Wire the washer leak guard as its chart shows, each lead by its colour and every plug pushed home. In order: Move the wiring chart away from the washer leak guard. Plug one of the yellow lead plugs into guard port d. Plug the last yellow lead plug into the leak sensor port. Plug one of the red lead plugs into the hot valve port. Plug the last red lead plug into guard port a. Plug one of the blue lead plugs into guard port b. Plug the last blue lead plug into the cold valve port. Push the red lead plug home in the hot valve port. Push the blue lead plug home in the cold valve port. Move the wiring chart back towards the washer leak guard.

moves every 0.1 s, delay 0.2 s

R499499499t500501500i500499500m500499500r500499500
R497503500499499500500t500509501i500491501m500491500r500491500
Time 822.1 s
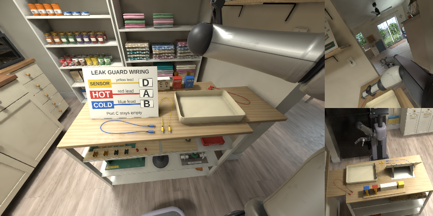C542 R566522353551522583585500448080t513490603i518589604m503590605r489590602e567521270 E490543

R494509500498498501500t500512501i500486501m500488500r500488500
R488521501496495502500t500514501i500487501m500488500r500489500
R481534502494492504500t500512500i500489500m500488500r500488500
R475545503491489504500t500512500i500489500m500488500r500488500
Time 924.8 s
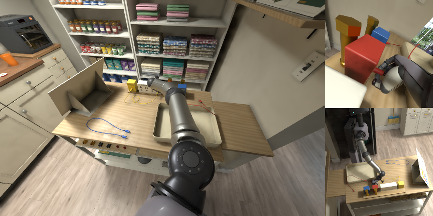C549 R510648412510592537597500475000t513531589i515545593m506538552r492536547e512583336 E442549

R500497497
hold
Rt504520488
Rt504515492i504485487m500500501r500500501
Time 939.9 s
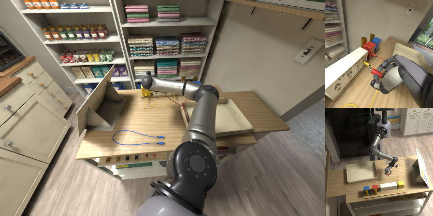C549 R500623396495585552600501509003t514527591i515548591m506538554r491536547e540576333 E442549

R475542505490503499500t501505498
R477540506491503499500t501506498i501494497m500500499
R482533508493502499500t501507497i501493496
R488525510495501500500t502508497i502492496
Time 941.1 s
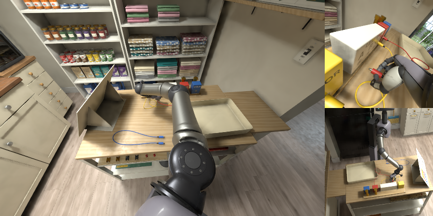C549 R488647403499593537600500504003t515527591i516548591m506538553r491536547e516579337 E442549

R500493486
R501492482
R502492483
R501495488
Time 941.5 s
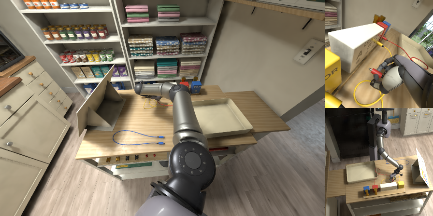C549 R488646401498593537600500505003t515527591i516548591m506538553r491536547e518579337 E442549

hold
hold
hold
R499500506502500500500
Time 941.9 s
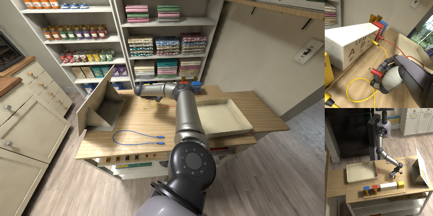C549 R488644396498593537600500504003t515527591i516548591m506538553r491536547e521578337 E442549

R499502513503499500500
R499504519504498500500
R499505521504497500500
R499504520504498500500
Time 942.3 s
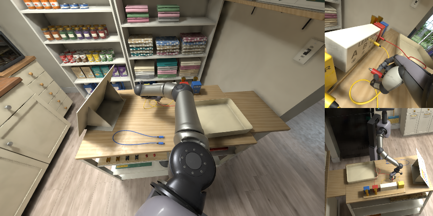C549 R488645400498592539600500505003t515527591i516548591m506538553r491536547e520578337 E442549

R499503517504498500500
R499501513
R500500509
R499499506
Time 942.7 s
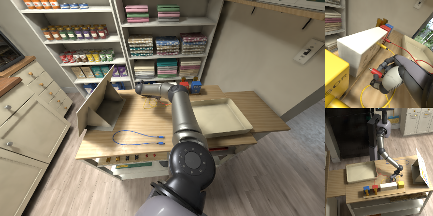C549 R488647407497590543600499507003t515527591i516548591m506538553r491536547e516579337 E442549

R499499504
R499499504
R499500503
hold
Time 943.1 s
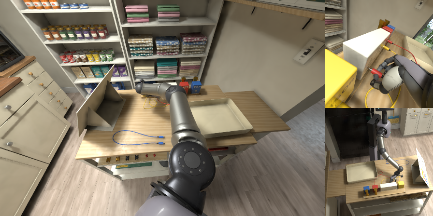C549 R488647410497590544600499508003t515527591i516548591m506538553r491536547e513580337 E442549

hold
hold
R499499501t501506498i501494497m500500501r500500501
R499499503t501509496i501492495
R499498505t501510496i501491495
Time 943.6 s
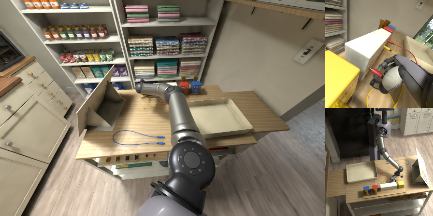C549 R487647410497590544600499508003t515527590i516548591m506538553r491536547e512581337 E442549

R499497505t501512495i502489494r500500499
R500499505t502513494i503487492m500500499
R500501505t503515492i503485490
R498504504t504517491i503483488
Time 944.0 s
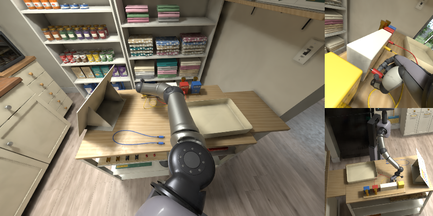C549 R487647412497590544600499508002t514528590i516549592m506538554r491536547e510581338 E442549

R497504503t505518490i504482487
R496501503t505519489i505481486
R496499503
R497497504
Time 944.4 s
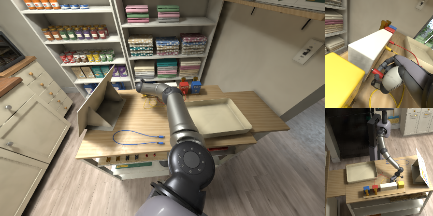C549 R487648413497590544600499508001t514529590i515549591m506538553r491536547e509582338 E442549

R499496504
R500498504
R501500504
R500502504
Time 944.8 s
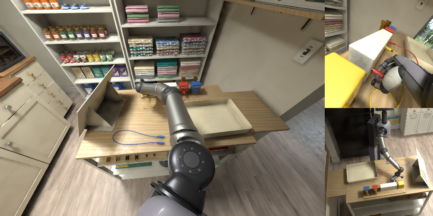C549 R487647413497590544600499508001t514529590i515549592m506538553r491536547e508582338 E442549

R498503504
R497501504
R496499504
R497498504
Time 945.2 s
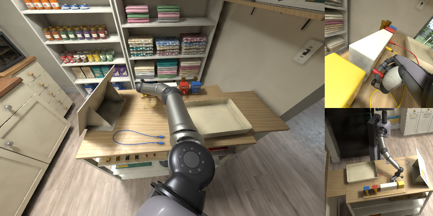C548 R487648413497590544600499508001t514529590i515549592m506538553r491536547e508582338 E442549

R499497505
R500498505
R501500505
R500501504
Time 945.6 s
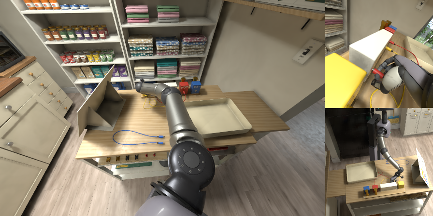C549 R487647413497590544600499508001t513529590i515549592m506538553r491536547e508582338 E442549

R499500503
R498500502
hold
hold
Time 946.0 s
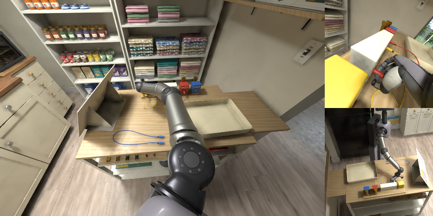C549 R487647414497590544600499508001t513529590i515549592m506538553r491536547e508582338 E442549

hold
R499500503
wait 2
R499500501
R500499498
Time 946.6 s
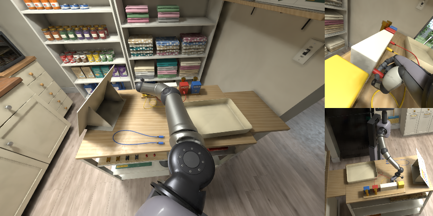C549 R487647414497590544600499508001t513529590i515549592m506538553r491536547e507582338 E442549

R500499496
R501499495
R501498495
R501498495t504517491i504483487
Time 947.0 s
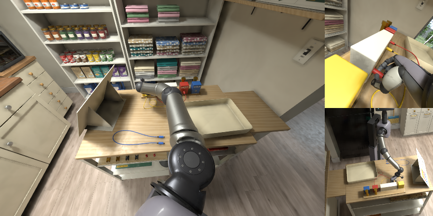C549 R487647413497590544600499508001t514529590i515549592m506538553r491536547e509582337 E442549

Rt504519489i505481485
hold
Rt503519489i505482486
hold
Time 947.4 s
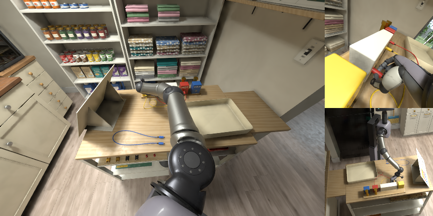C549 R487647412497590544600499508002t516528591i515548591m506538553r491536547e510581337 E442549

hold
R501498498
hold
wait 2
R501498498
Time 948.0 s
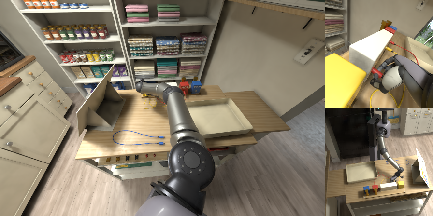C549 R487647412497590544600499508002t516528591i515548591m506538553r491536547e510581337 E442549

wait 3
Rt502514493i503486491
Rt501504499i501495498
Rt500499500i500501500
Rt500498500i500502500
Rt500497500i499503500
Rt500496500i499505500
Rt499494500i499507500m500499504r500499504
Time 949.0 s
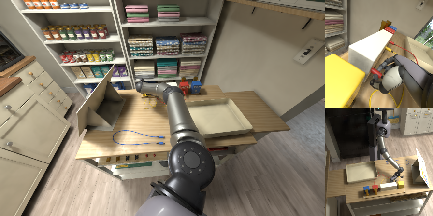C549 R487647412497590544600499508004t516526591i515549592m506538553r491536547e510581337 E442549

R500499499t498497500m500500505
Rm500500505r500500505
Rt499501500m500500505r500499505
R500497498m500500504
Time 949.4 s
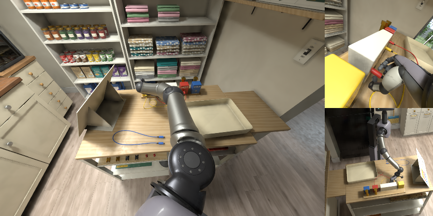C549 R488647412497590544600499508013t515521591i514557592m506537557r491535550e510581337 E442549

R500490492500501501500m500500503r500499503
R501480485500502502500
R503471476499507504500
R503466469498512506500
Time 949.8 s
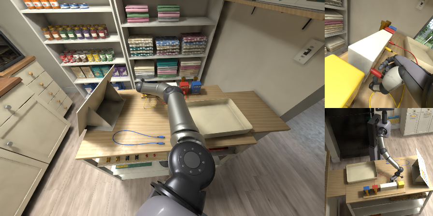C549 R487645411497590544600500507012t514522591i514557592m506537561r491534555e513579337 E442549

R503469465498516508500
R503475464498519510500
R503481465498520511500m500500501
R503485467498520511500
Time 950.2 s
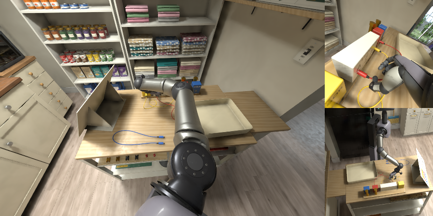C549 R488636402496590543600506496012t514522591i514557592m506537562r491534555e521575337 E442549

R502488467498521511500
R502490467499521511500
R502491467500521511500
R502493467500521511500
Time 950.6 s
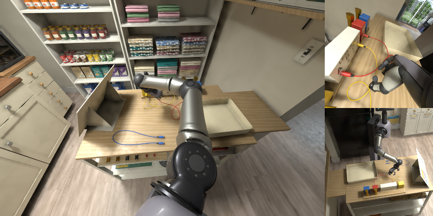C549 R489630389494590543593521469012t514522591i514557592m506537563r491534555e530574336 E442549

R501494466500521510500
R500496465501521509500
R500497464501521508500
R499499464500521507500
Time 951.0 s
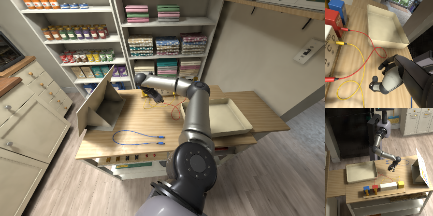C549 R490627378493589545578533447012t514522591i514557592m506537563r491534555e537574334 E442549

R499500464499521505500
R498502464498521503500
R498504464497522501500
R498505464495522500500
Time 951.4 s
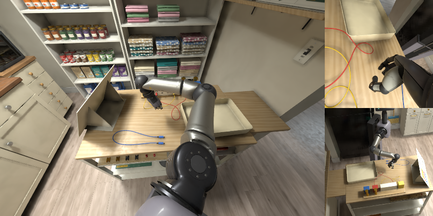C549 R490627365498588547559539429012t514522591i514557592m506537563r491534555e542575332 E442549

R497506465494522499500
R497507466492522497500
R496509467491521496500
R496511468490520494500
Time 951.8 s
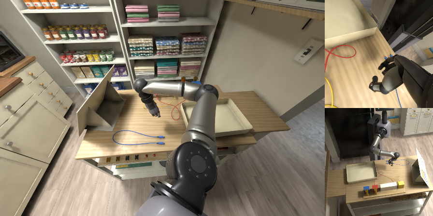C549 R489629352510591541538535414012t514522591i514557592m506537563r491534555e542575332 E442549

R495512469490519493500
R494514470489519492500
R493517472488517490500
R493519474488515489500
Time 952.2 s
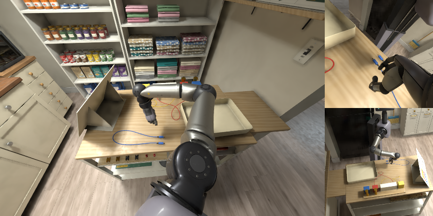C549 R488633341525593526517522404012t514522591i514557592m506537563r491534555e539575333 E442549

R494523478488513488500
R496525481490510489500
R500525487492507492500
R502521492e491510501
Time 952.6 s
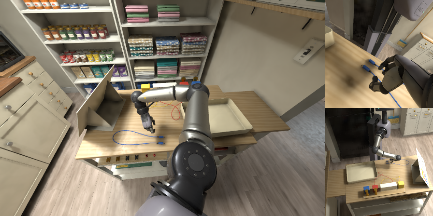C549 R487641331541591506501506400012t514522591i514557592m506537563r491534555e532576336 E442549

R503513496498502498500
hold
R500501499500500500500
hold
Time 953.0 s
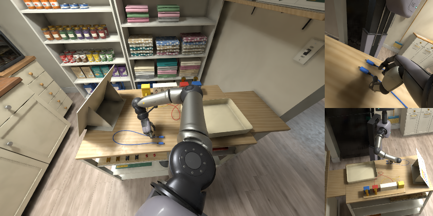C549 R488648329547588499496500400012t514522591i514557592m506537563r491534555e529579336 E442549

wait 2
R506503497500499500500
R512507495
R518511493500498500500
R520513493500498500500
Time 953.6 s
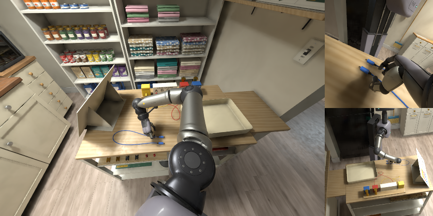C549 R489649328547588499497500400012t514522591i514557592m506537563r491534555e531579336 E442549

R517514494
R512514496
R507513498
R505511499
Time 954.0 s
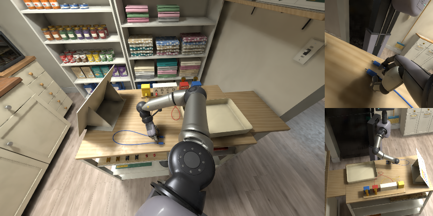C549 R494653327547588500499500400012t514522591i514557592m506537563r491534555e534580335 E442549

R503507499
hold
hold
Rt500502500i500497500
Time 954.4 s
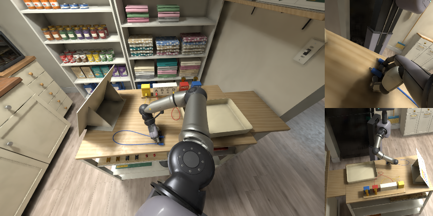C549 R497657326547588500499500400012t514522591i514557592m506537562r491534555e534580335 E442549

Rt500505500i501495500
hold
Ri501495500
Ri500495500
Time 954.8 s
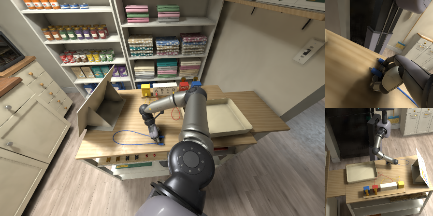C549 R497657326547588500499500400009t515524591i515554592m506537562r491534555e534580335 E442549

Ri500495500
Rt500498499i500499499
Rt500503498i501497498m500500499r500500499
Rt500507497i501494496m500500497r500500497
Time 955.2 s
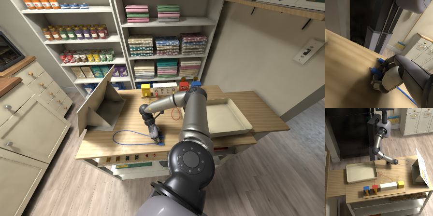C549 R497657326547588500499500400004t515526591i515549592m506537562r491534555e534580335 E442549

Rt500506497
Rt500506498i501494498m500500497
Rt500503499i500497499m500500497r500500498
Rr500500498
